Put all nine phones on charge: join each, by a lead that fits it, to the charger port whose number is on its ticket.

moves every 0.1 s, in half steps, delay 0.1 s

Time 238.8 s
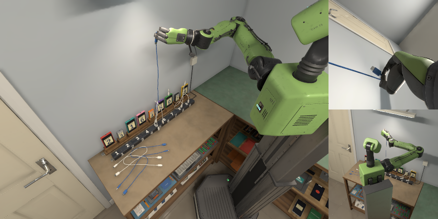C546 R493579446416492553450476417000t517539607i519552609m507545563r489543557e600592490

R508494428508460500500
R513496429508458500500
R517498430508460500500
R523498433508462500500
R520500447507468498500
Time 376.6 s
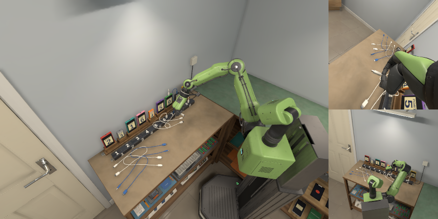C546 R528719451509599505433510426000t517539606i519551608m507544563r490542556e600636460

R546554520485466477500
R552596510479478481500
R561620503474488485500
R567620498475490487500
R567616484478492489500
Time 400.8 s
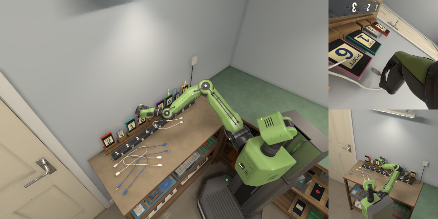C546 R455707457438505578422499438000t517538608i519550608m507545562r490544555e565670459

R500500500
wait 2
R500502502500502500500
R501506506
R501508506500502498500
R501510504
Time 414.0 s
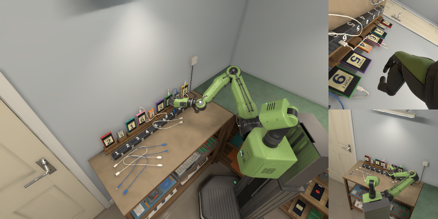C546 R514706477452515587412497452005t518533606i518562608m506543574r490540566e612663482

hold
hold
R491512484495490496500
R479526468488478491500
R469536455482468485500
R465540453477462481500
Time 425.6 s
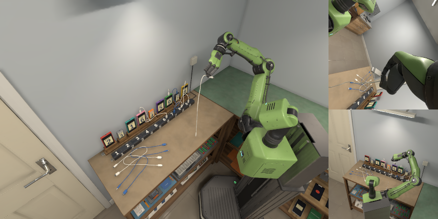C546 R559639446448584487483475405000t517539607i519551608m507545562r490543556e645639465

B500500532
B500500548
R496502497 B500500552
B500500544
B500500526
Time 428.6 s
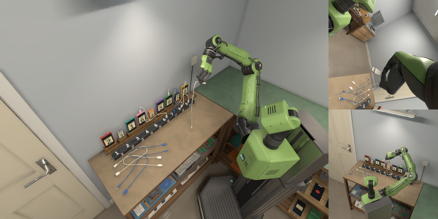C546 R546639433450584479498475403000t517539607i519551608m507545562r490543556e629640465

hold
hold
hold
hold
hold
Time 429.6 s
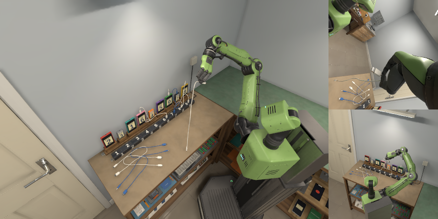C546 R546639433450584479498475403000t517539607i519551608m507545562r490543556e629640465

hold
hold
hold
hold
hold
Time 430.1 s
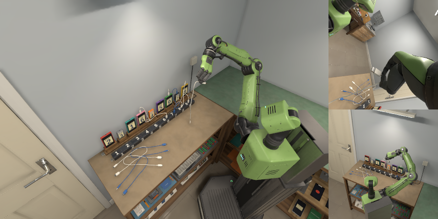C546 R546639433450584479498475403000t517539607i519551608m507545562r490543556e629640465

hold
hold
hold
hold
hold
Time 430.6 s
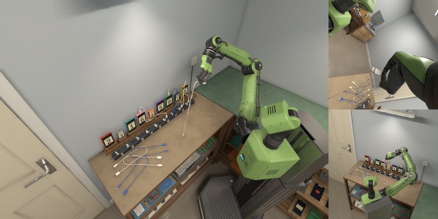C546 R546639433450584479498475403000t517539607i519551608m507545562r490543556e629640465

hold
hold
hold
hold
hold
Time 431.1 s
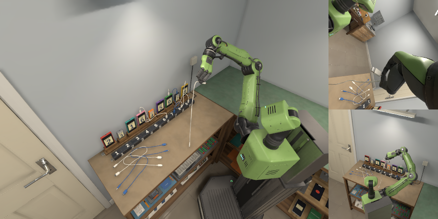C546 R546639433450584479498475403000t517539607i519551608m507545562r490543556e629640465

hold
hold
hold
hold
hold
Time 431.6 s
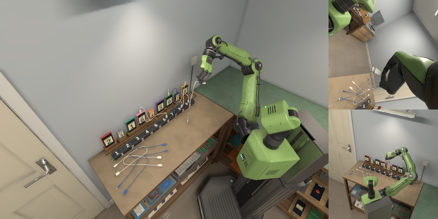C546 R546639433450584479498475403000t517539607i519551608m507545562r490543556e629640465

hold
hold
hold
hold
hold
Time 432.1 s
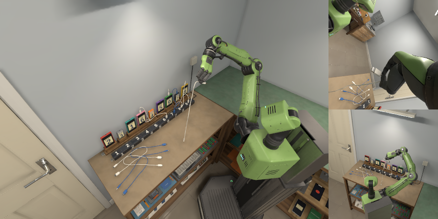C546 R546639433450584479498475403000t517539607i519551608m507545562r490543556e629640465

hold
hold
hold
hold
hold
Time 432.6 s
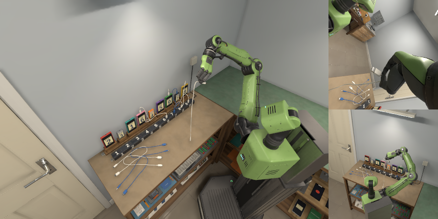C546 R546639433450584479498475403000t517539607i519551608m507545562r490543556e629640465

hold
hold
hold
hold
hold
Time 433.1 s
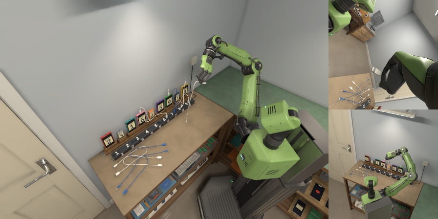C546 R546639433450584479498475403000t517539607i519551608m507545562r490543556e629640465

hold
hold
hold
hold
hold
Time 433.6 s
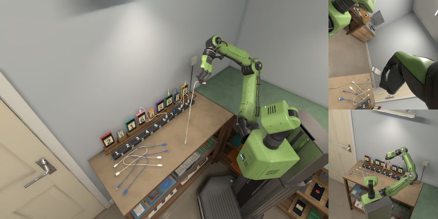C546 R546639433450584479498475403000t517539607i519551608m507545562r490543556e629640465

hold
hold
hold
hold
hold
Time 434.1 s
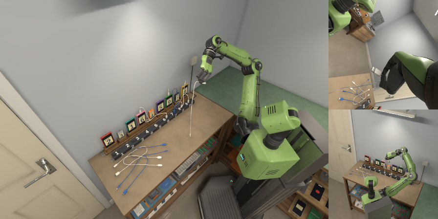C546 R546639433450584479498475403000t517539607i519551608m507545562r490543556e629640465

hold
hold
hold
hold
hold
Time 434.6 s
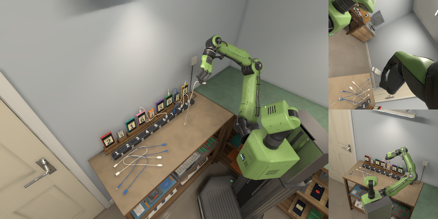C546 R546639433450584479498475403000t517539607i519551608m507545562r490543556e629640465

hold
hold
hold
R488520509489500489500
R473540519481498479500
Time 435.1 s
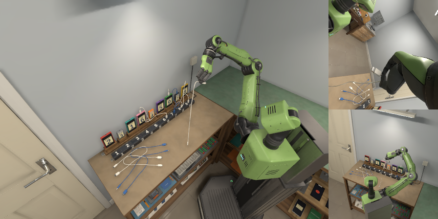C546 R546639433450584479498475403000t517539607i519551608m507545562r490543556e629640465

R451556523478498481500
R434560519479500491500
R428554509483502505500
R428548502488506513500
R418544498492510523500
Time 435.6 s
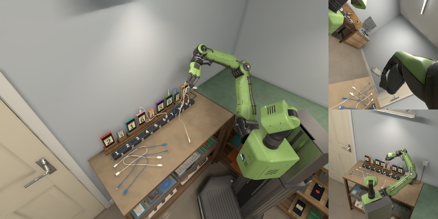C546 R532653436457583463496458409000t517539607i519551608m507545562r490543556e616650474

R403544495495516530500
R396544493499524535500
R396540493501528536500
R406536496503532535500
R414532499506536532500
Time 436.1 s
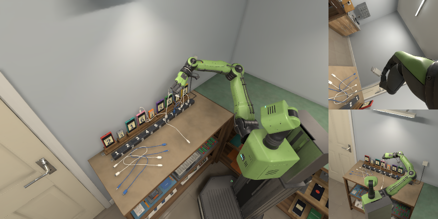C546 R510663436434569470493454412000t517539607i519551608m507545562r490543556e611655477

R422532504509538529500
R432532507510538526500
R440532512511538524500
R450532515515540522500
R460536518518540519500
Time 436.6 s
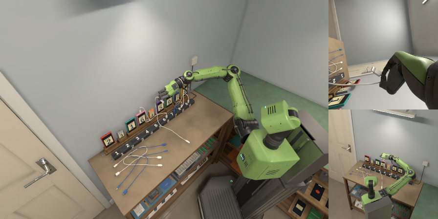C546 R489673439414550502473457414000t517539607i519551608m507545562r490543556e606657477

R470536518522540517500
R480538521524540517500
R490536523525538514500
R497530520521530509500
R501518514517522504500
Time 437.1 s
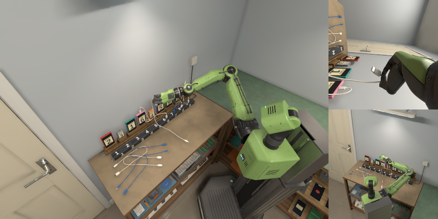C546 R483681445414535537452467419000t517539607i519551608m507545562r490543556e602657476

R500508506510512503500t504521485i505482485
Rt503518488i504484488
Rt503514491i503488491m500500499r500501499
R500498500t502512493i502490493
hold
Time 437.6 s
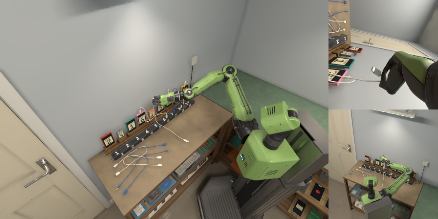C546 R483683448417530548444471422000t517539607i519551608m507545562r490543556e600655475

Rm500500501
hold
hold
hold
R500506500
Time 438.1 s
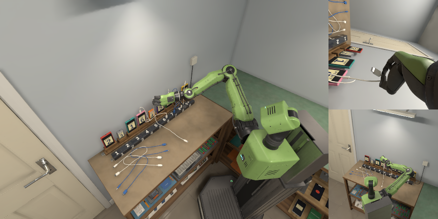C546 R483683448417530548445471422000t517539607i520551609m507545563r490544555e600656475

R500518500e498516501
R500534500e500532500
R500546500e500544500
R500554500e499550503
R499556498e499552503
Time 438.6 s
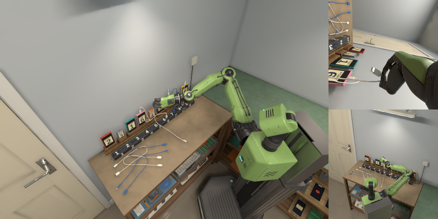C546 R483691448417530548444472422000t517539607i520551609m507545563r490544555e600664476

R499554498e498550501
R497550499e500548500
R497546499e500546500
R497548499e500546500
R499546498e500546500
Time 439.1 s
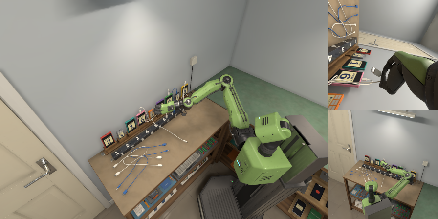C546 R483703448418531548444472422000t517538607i520551609m507545563r490544555e600675476

R499546498e500546500
R499548498e500546500
R497548499e500546500
R498548501e500546500
R498542501e499544498
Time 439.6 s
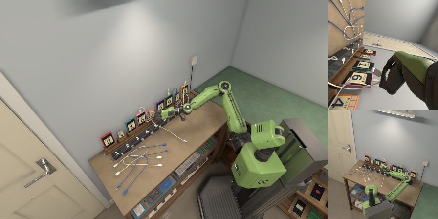C546 R483716448418531548444472422000t517538607i520551609m507545563r490544555e600687476

R499534498e500536496
R499520498
hold
hold
hold
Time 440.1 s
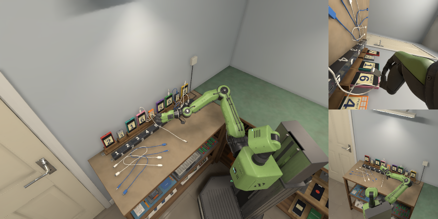C546 R483722448417530548444472422000t517538607i520551609m507545563r490544555e600695475

hold
hold
R497516510506508500500
R494536524514518497500
R492560540526528494500
R493572548531534492500t502514491i502488491r500499501
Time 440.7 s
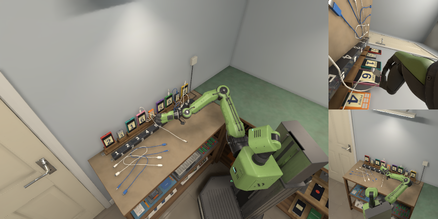C546 R483727452422528556438477425000t517538607i520551609m507545563r490544555e596693474

R493566542527530492500t503516490i503486490
R495550530519520493500t503518488i503484488
R496526517509510496500t504520486i504483486
R498512507t504521485i504482485
hold
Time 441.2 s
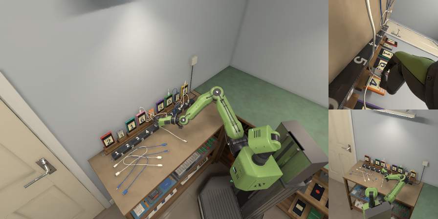C546 R482739461435520574424493435000t517539607i519551608m507545563r490543556e588691469

hold
hold
hold
R498510501499500498500
R499520503499502496500
R499520503
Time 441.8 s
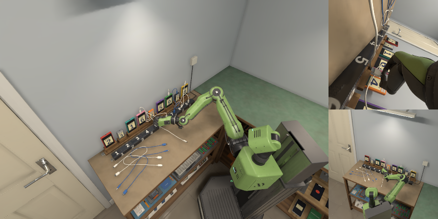C546 R482740461436521574424494435000t517539607i519551608m507545563r490543556e588691469

R498514501
R503506497
R506504493t504522484i504481484
R510502492i505480484
R512502491i505480483
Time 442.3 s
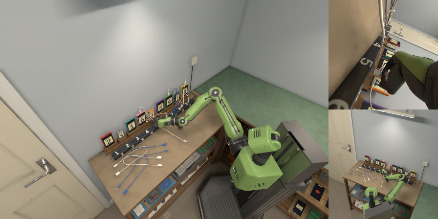C546 R482743461437522574423494436000t516539607i519551608m507545563r490543556e586691469

R512504491t505523483
R511504489
R511504489500498500500
R511506489
hold
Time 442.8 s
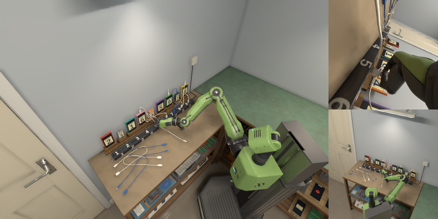C546 R485742459436521574423494436000t516539607i519551608m507545563r490543556e588692470

R502510495
hold
hold
hold
hold
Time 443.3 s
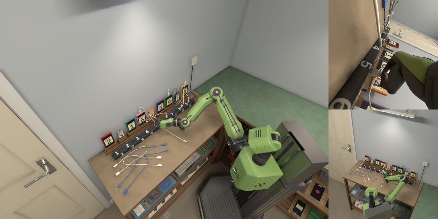C546 R485743458436521574424494436000t516539607i519551608m507545563r490543556e588693470

hold
R500510500
R500514500499500498500
R500518500499500496500
R499522498
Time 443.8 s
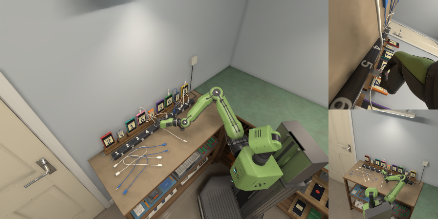C546 R485743459437521574423495436000t516539607i519551608m507545563r490543556e588693470

R500522500497500497500
R500522500
R499528498498500494500
R499532498
R495502504500500500500
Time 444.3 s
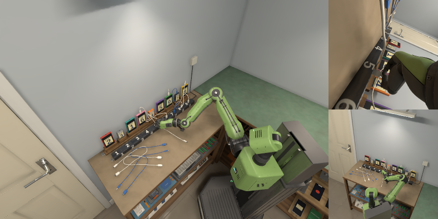C546 R485745459438522575422495437000t512540607i519552609m507545563r490543556e586692469

hold
hold
hold
hold
Rt508519487i504482486
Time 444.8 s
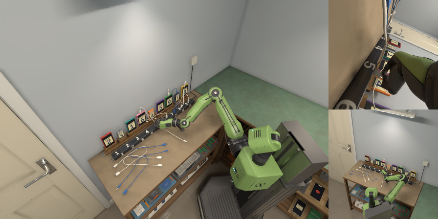C546 R485745459438522575423494437000t512540606i519551608m507545563r490543556e586692469

R500502500t508516489i504484488m500499501
R500506500499500498500t507514492i503486491r500500501
R500510500t507511494i502489493m500499502r500499502
Rt507508496i502492495m500500503r500499503
R500508500t506505498i501495497m500500504r500499503
R499502503m500500504r500499503
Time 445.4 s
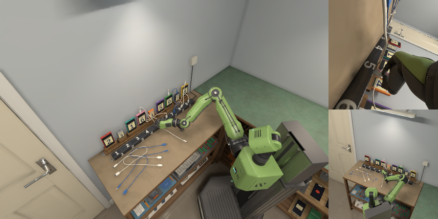C546 R485745459438522575422494437000t512540607i519552609m507544565r490542559e586692469

R499500503500498500500t506504498i501495497m500500502
Rt506499499i500501498m500500502r500499503
R500500500500500500500t505493500i499509499m500500502r500499505
Rt504491500i499512499
Rt502491501i499511500m499500502r500500503
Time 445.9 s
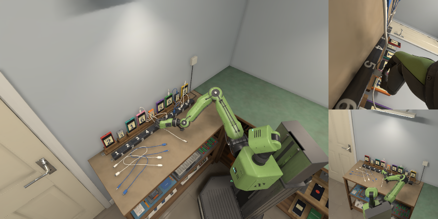C546 R485745459437523575423494437000t517536606i519557607m507544570r490540564e587693470

Rt501494500i499505500m499500502
Rt500499500m500499504
Rm500500502
R503500497i500499500m500500502
R508498493
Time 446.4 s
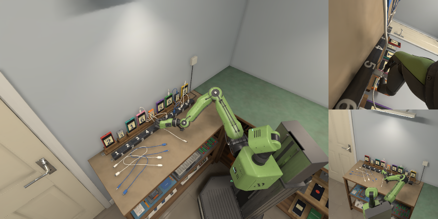C546 R485745459437522575423494437010t518529607i518565607m506544573r490540566e587693470

R518496485501500502500
R532494477500500504500
R548488469501500508500
R559478464502502510500
R563466463505502513500
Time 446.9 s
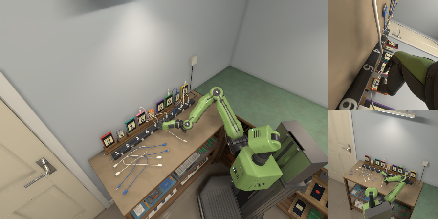C546 R491744455437520575423492437009t517530607i518564608m506544574r490540566e590695472

R562456465506502515500
R550458474505502513500
R527476487503502507500
R507492497
hold
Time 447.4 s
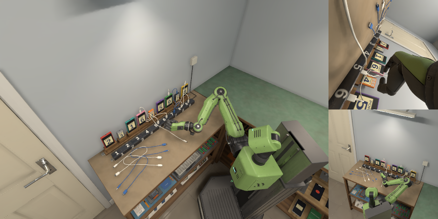C546 R504735448436511576423486437009t517530607i518564608m506544574r490540566e597699477

hold
R500498500
hold
R500494500e500492500
R500484500e500482500
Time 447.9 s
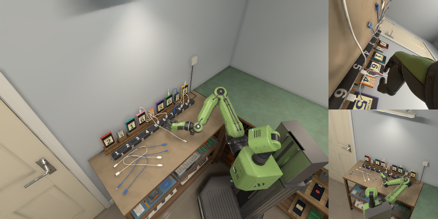C546 R504735448436511576423486438009t517530607i518564608m506544574r490540566e597699476

R500468500e500470500
R500456500e500460500
R502446499e503454501
R502438499e504450500
R502440499e504450499
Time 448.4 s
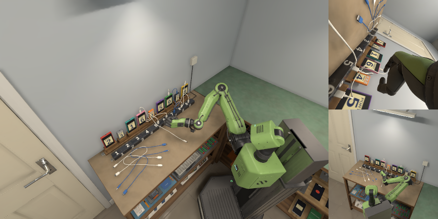C546 R504725448436510576423486438009t517530607i518564608m506544574r490540566e597691477

R500448500e502452499
R500450500e500454500
R500452500e500452500
R500450500e500452500
R502450499e500452500
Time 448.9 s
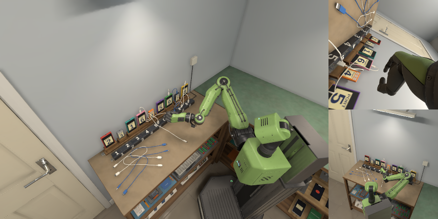C546 R504710448436510576423486437009t517530607i518564608m506544574r490540566e597675477

R502450499e500452500
R502450499e500452500
R500450500e500452500
R500452500e500452500
R500460500e497454499
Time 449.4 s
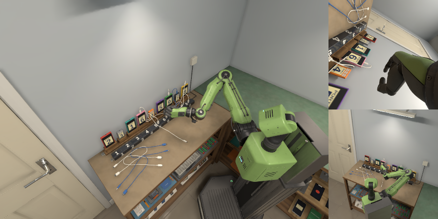C546 R504699448436510576423486437009t517530607i518564608m506544574r490540566e597665477

R500474500e497466499
R500488500
hold
hold
hold
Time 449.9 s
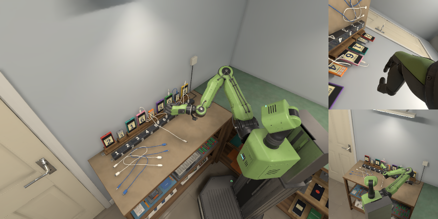C546 R504695448436511576423486438009t517530607i518564608m506544574r490540566e597659477

hold
R502520493487496499500i500499500
R501542485472492494500t501505498i501495498m500500499r500500499
R495566472458486491500t500502499i500498499m500500501r500499500
R489578461451478485500t501506498i501494498m500500498r500500498
R482580453450472481500t500499500i500500501m500500501r500500501
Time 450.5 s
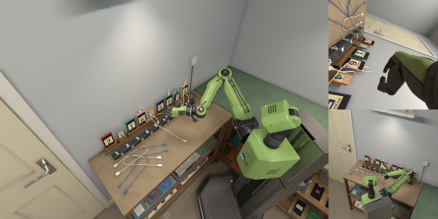C546 R503705443432530567427476436005t518533605i518561606m506543574r490540566e597667480

R474570456453468480500t500504499i501496499m500500498r500501498
R474558461460468479500t499498502i499503502m500500502r500500501
R477550464466468479500
R483542468470468477500
R487538473471468475500
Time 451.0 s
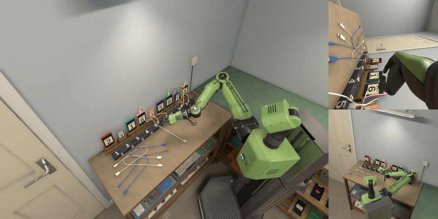C546 R498722432427561531439464429004t517533607i518562608m506543574r490540566e597674482

R496534478473468474500t500499500
R504532481475470473500
R511530485476472471500
R515526490477472468500
R522524496480472465500
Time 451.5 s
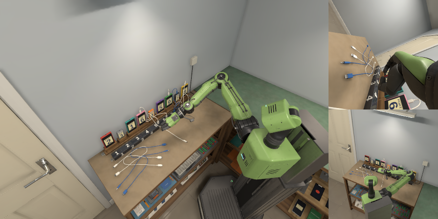C546 R498731426438579500449460424006t517532607i518562608m506543574r490540566e595673482

R530524501483474462500
R539524506485474456500
R544524509487476451500
R547528512493480445500
R548532513500484440500
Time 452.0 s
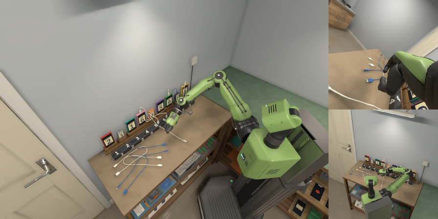C546 R508738426472593476454465418006t517532607i518562608m506543574r490540566e590668478

R547544510510490438500
R547556505515492440500
R539558500515496456500
R527550498513498472500
R516530498508500486500
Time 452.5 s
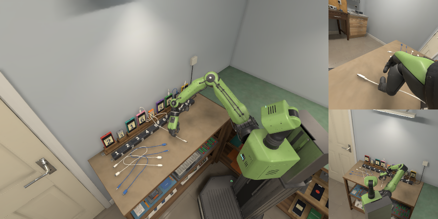C546 R521750428523596482451495413006t517532607i518562608m506543574r490540566e575661468

hold
hold
hold
hold
R522508485495500491500
R545516472490500485500
